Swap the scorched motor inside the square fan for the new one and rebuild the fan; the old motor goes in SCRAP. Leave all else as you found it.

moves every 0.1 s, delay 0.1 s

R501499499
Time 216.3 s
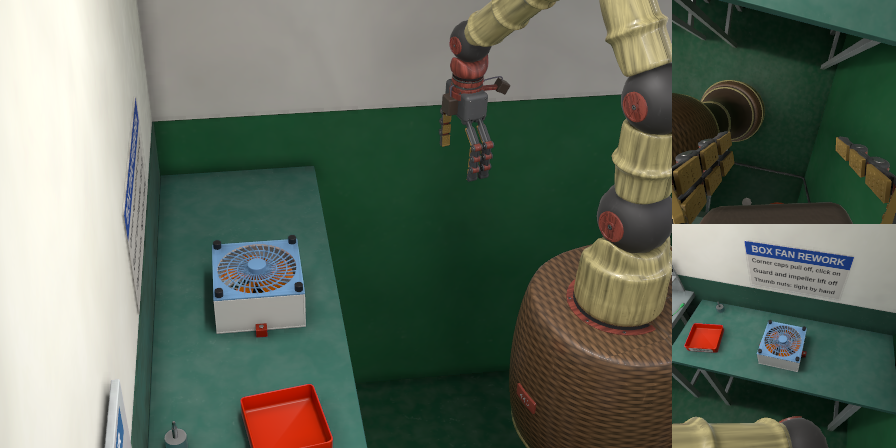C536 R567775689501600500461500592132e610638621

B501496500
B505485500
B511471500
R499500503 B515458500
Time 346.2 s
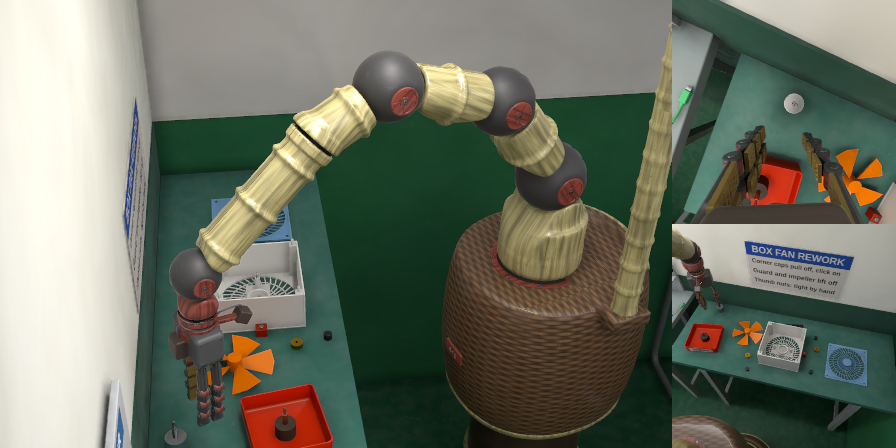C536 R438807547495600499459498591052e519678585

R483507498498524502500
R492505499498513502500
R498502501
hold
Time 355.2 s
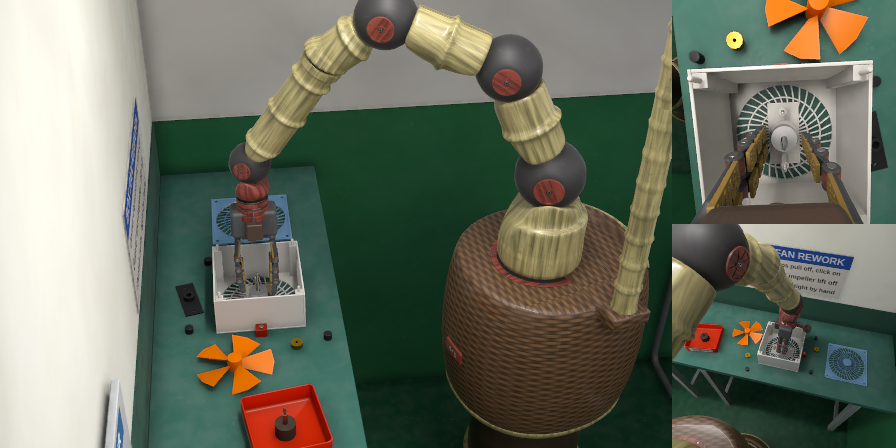C536 R460819647502600491401501488049e526667639

R499463499500499500500
R496468499500498500500
R486477500501497500500
R477487500502495500500
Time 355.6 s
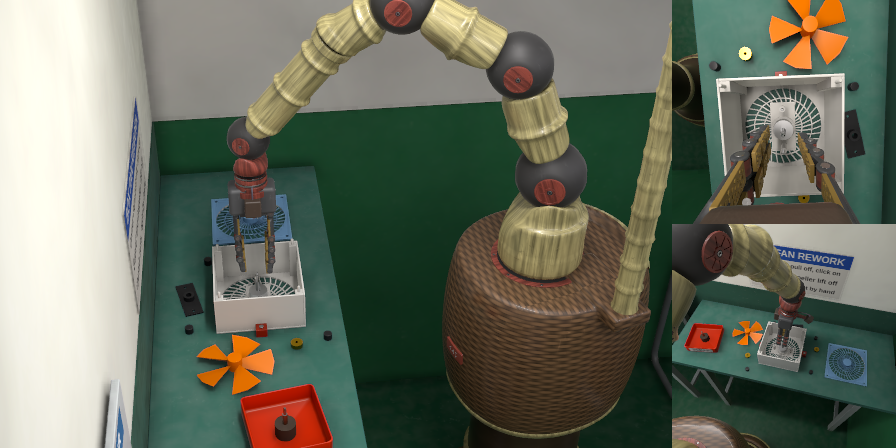C536 R459805647501600492401500486034e530661638

R465494500503493501500
R456497501503493501500
R451498501502493501500
R450498501502493501500
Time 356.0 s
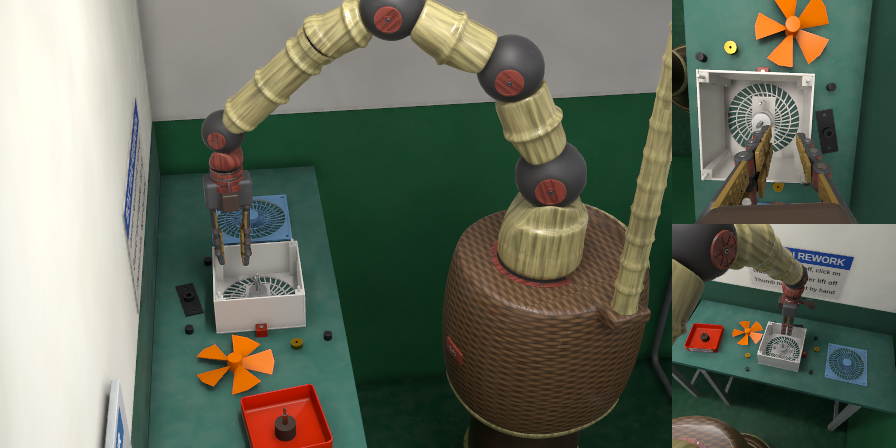C536 R443803647502600495403501477034e521668637

R456498500503493501500
R465498500503493502500
R477502499502495502500
R487508500501497502500
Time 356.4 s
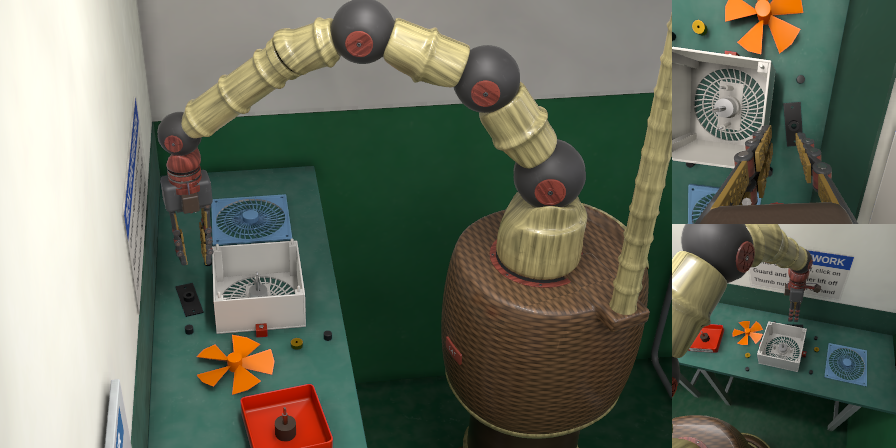C536 R425804648502600499405501468034e512677636

R496518500501498501500
R500525500
R501530499
R501531499
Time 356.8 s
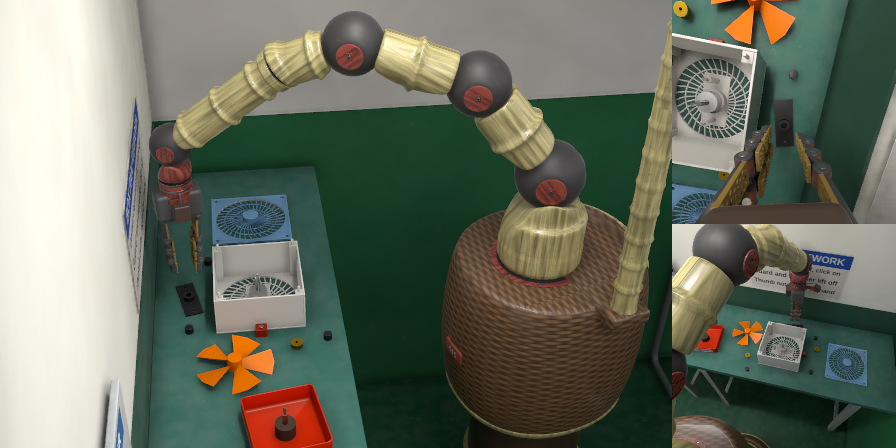C536 R423812648501600500406501465034e508683636

R502527500
R502520500
R501511500
R501505499
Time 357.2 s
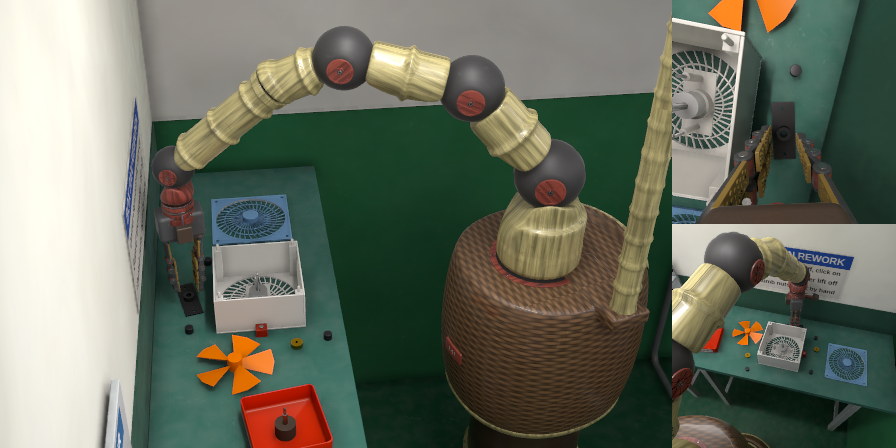C536 R423823648501600500406501465034e505689636

hold
hold
hold
R502500500
R502502500
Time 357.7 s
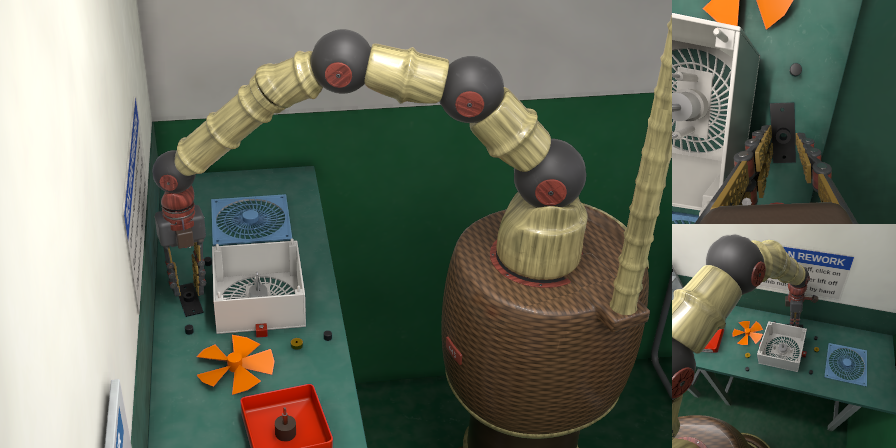C536 R423824648501600500406501465034e505689636

R502506500
R501509500500501500477
R501508500
R501504500
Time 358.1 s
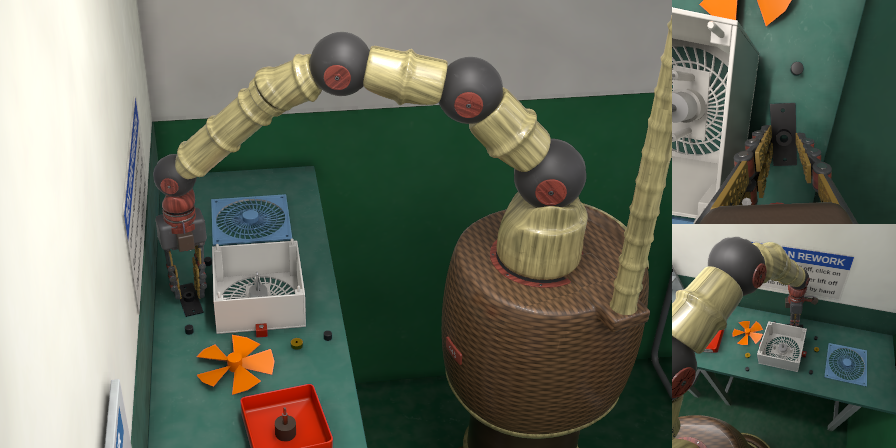C536 R423828648501600500406501466034e504692637

R501500499
R502499499
hold
hold
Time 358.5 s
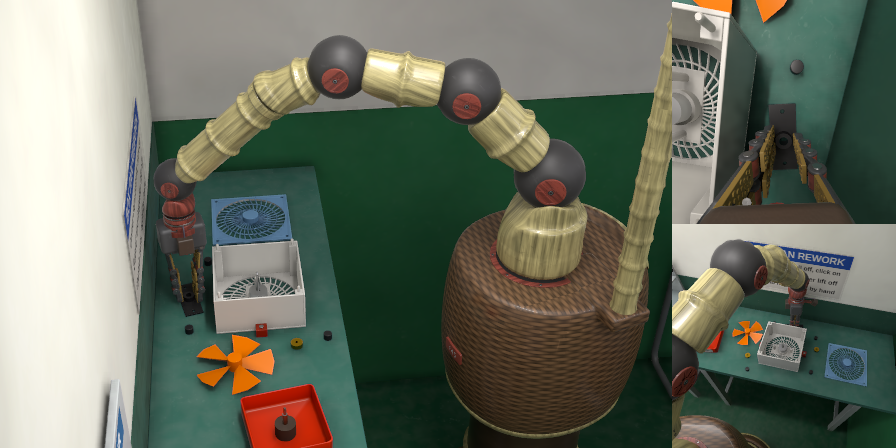C536 R423829648501600500406501466021e504692637

hold
hold
R501496500
R502493500
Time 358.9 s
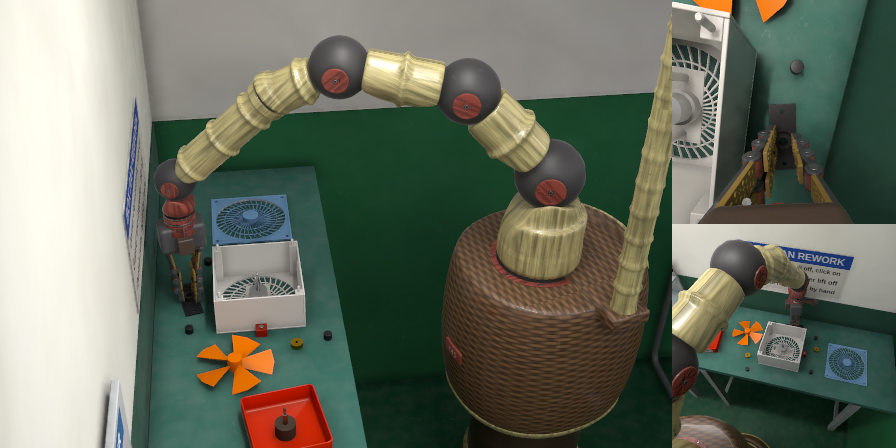C536 R423829648501600500406501466020e504692637

R502486500
R501478499
R500467499
R501460499
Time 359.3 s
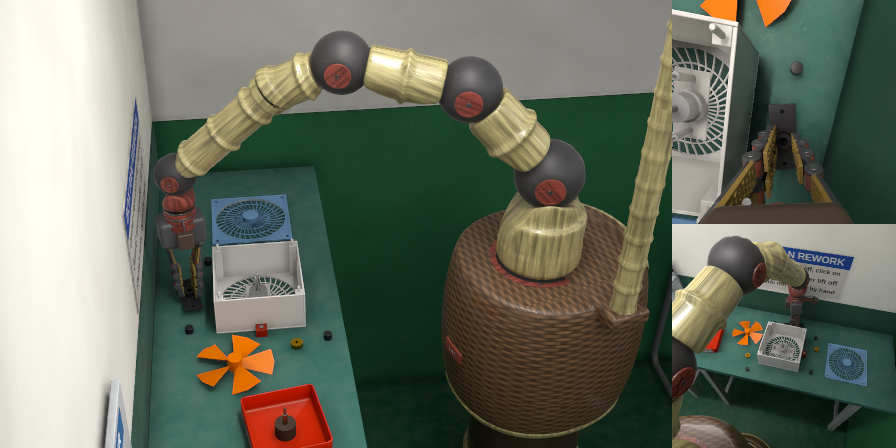C536 R423823648501600500406500466020e506687636

R502456500
R502457500
R503463500
R505471499500501500500
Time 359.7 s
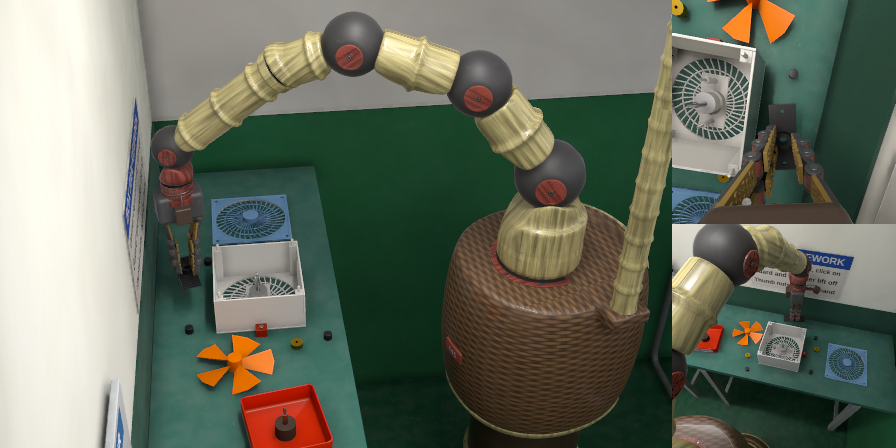C536 R423806648500600500406500466020e512677636

R514483499500503500500
R524490499500505499500
R536495498500506499500
R545496498500507500500
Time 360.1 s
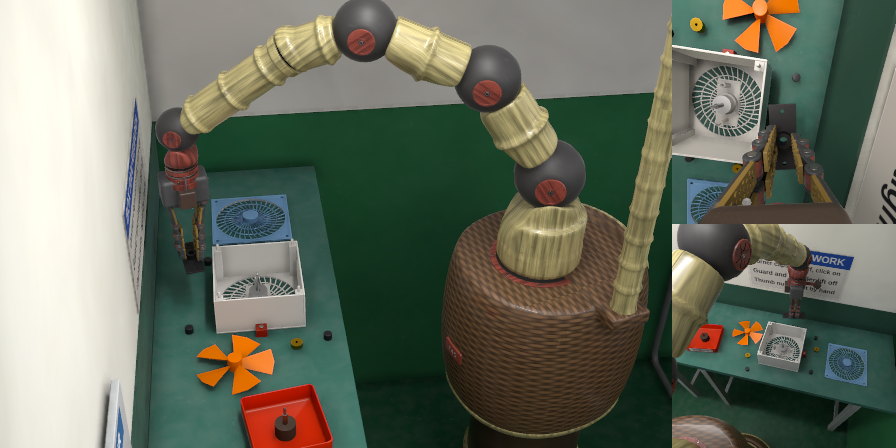C536 R430800648501600500404501471020e518670635

R552498498500507500500
R553500498500507499500
R547505498500507499500
R539511498500507499500
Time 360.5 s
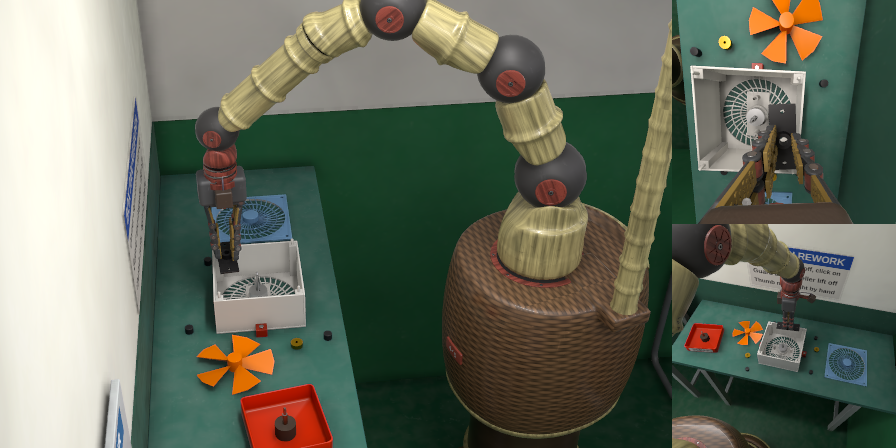C536 R450800647500600500402500481020e530661635

R527518499500505499500
R516522499500504499500
R508524499
R504520500
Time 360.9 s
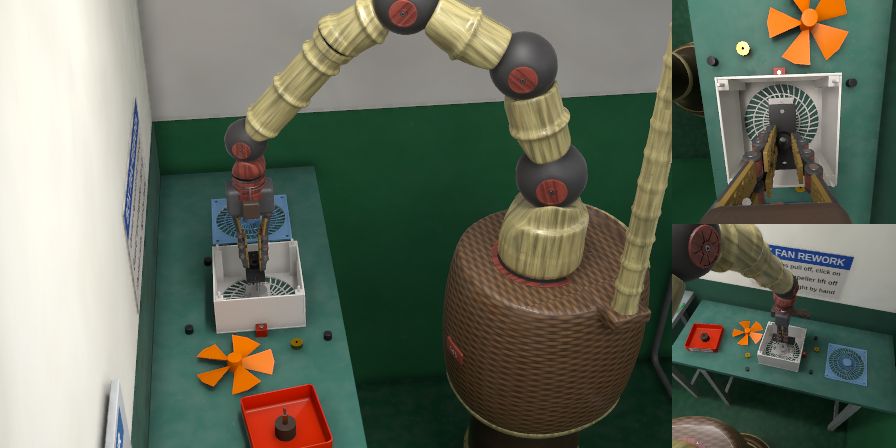C536 R460809646501600500401501488020e529663635

R502512500
R502505500
R502500499
hold
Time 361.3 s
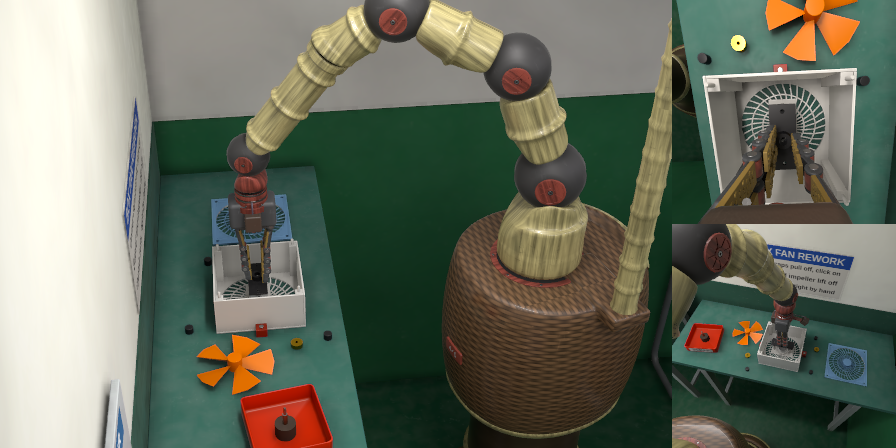C536 R460814647501600500401501488020e528665635

hold
hold
R501499500
R501500500
R501501499
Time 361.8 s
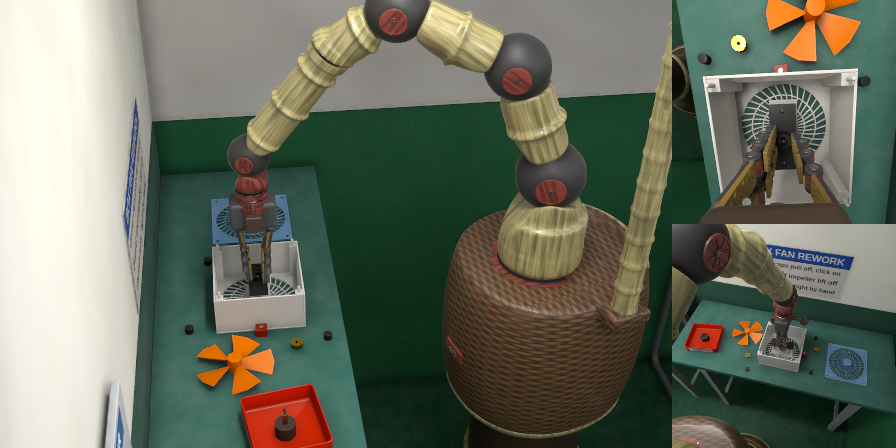C536 R460814646501600500401501488020e527665635

R501503499
R501504499
R501504500
R501503500
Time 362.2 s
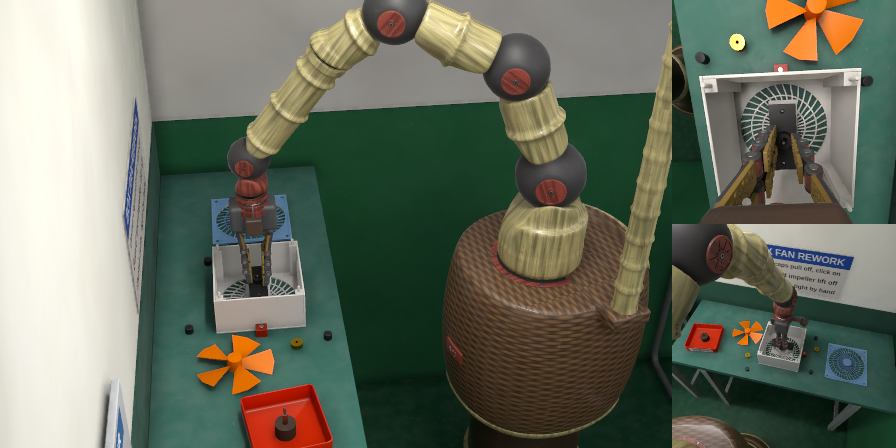C536 R460816646501600500401501488020e526666636

R501503500
R501504500
R501504499
R502504499
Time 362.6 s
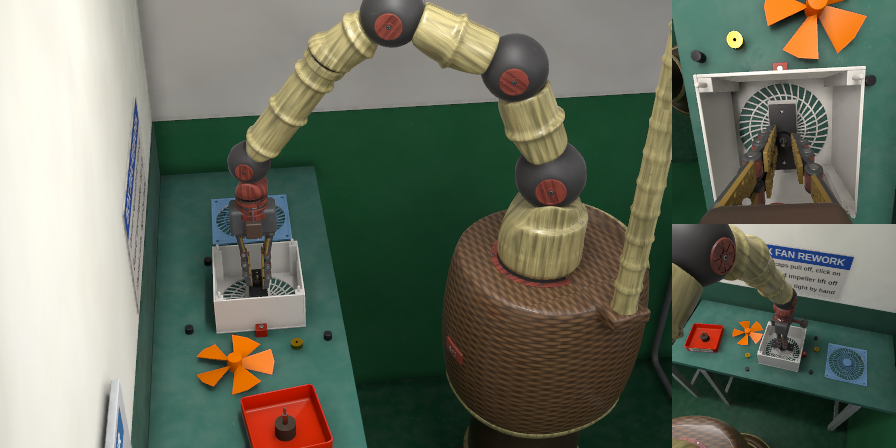C536 R460818646501600500401501488020e525668636

R502504499
R501503500
R501502500
R501501500
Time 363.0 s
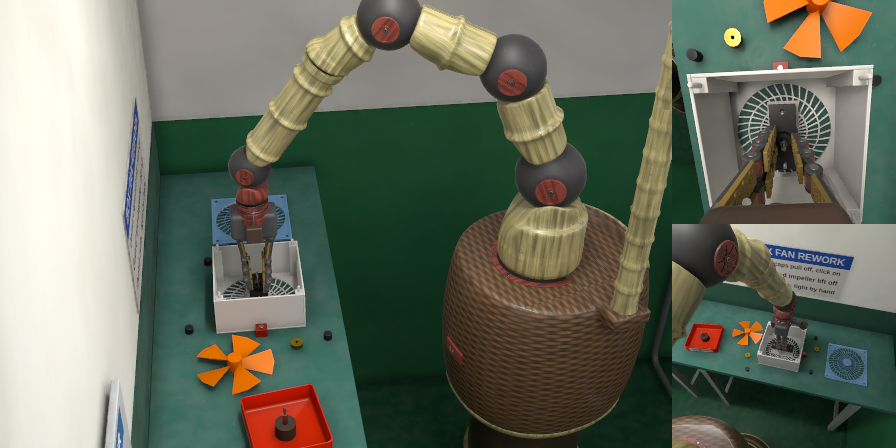C536 R460821646501600500401501488020e524669636

hold
hold
R502499499
R502499499500500500511
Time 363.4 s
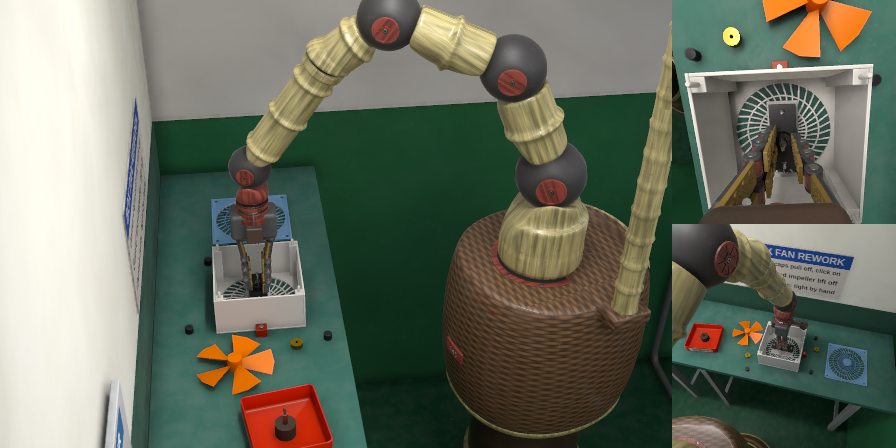C536 R460821646501600500401501488020e524669636

hold
R501498500
hold
hold
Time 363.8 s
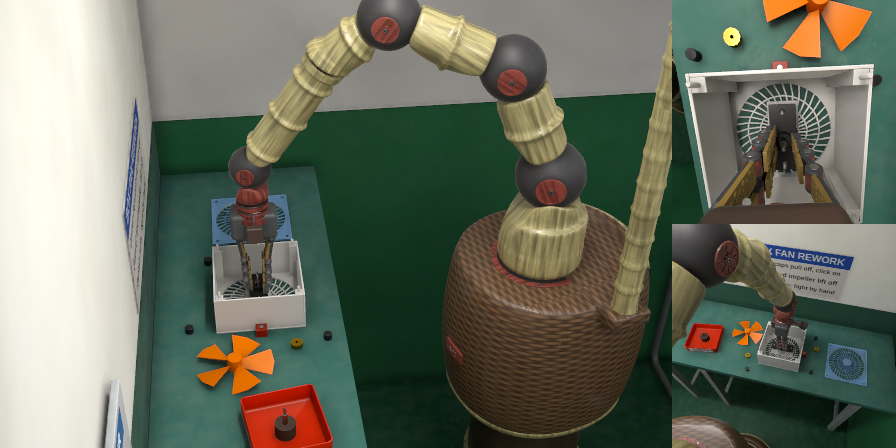C536 R460821646501600500401501488026e524669636

hold
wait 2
R502497499
R501494499
R501486500
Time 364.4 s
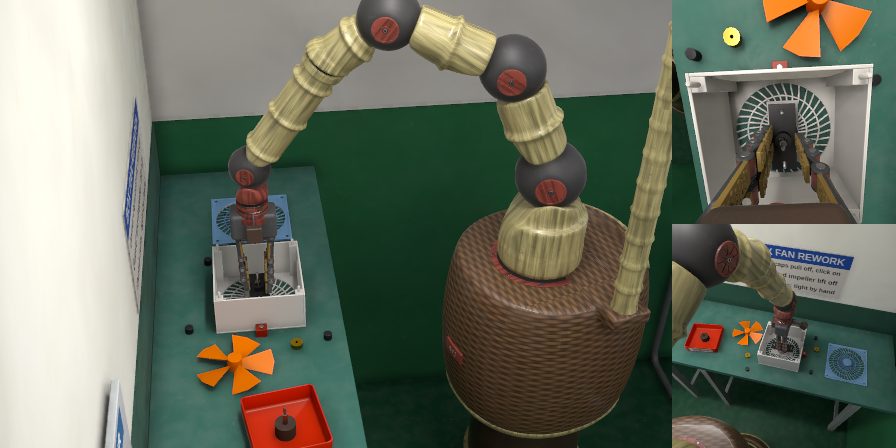C536 R460820646501600499401501488031e525668636

R501477500500500500505
R502469499
R503464498500499500500
R504465494500498500500
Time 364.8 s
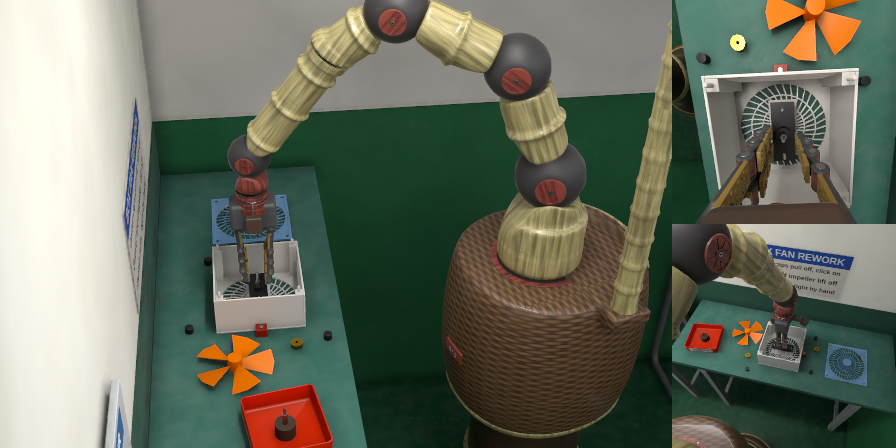C536 R460811646501600500401501488034e530662635

R507471489500497500500
R514480479500495500500
R519488469500493500500
R525494460500492500500
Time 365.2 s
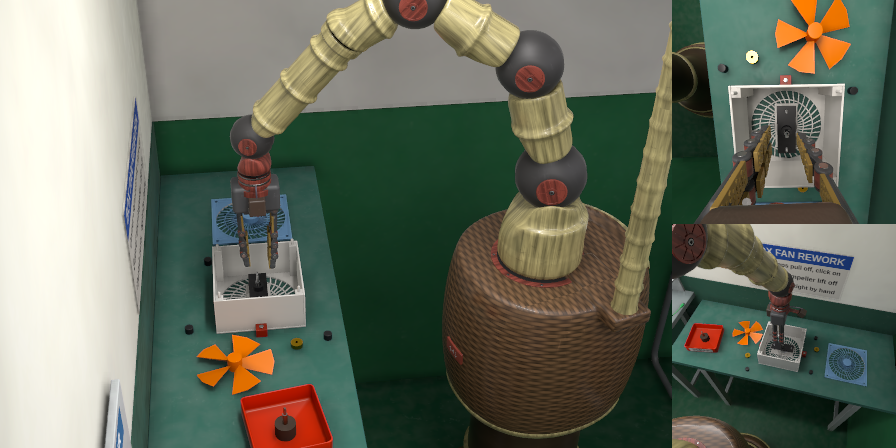C536 R464801640500600500402500482036e538655630

R528498454500492500500
R530500453500493499500
R528502455499493500500
R524508463499493500500
